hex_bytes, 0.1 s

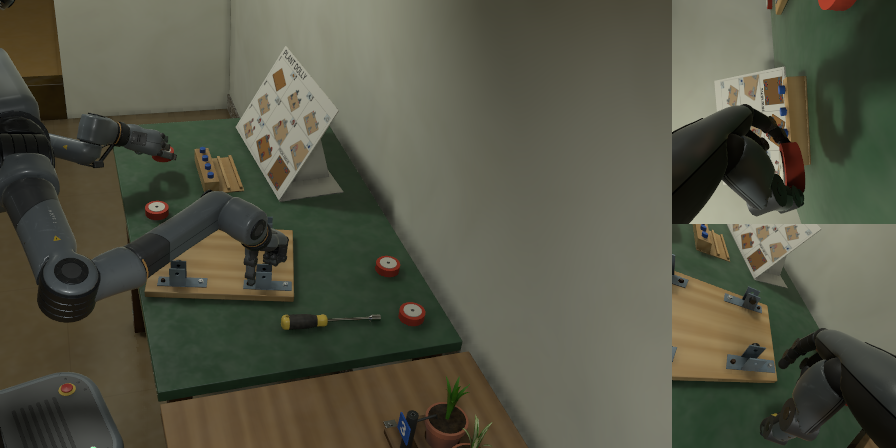R -58 1078 1324, -1 100 0, 48 0 88, 43, tips 16 6 123, 27 86 125, 6 44 74, -13 40 66. L -375 1151 1892, 26 61 75, -96 11 25, 33, tips 15 -12 124, 26 -79 125, 6 -44 64, -13 -42 58. Base. Camera 2022, 5 58 81, 100 -9 0

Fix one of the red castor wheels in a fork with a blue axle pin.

83482C8087FB7E17E49D97FF82C8007F77C88008008008008008008007DE8047F27DE8437DBCFA800800800800800800800800800800800800800800800
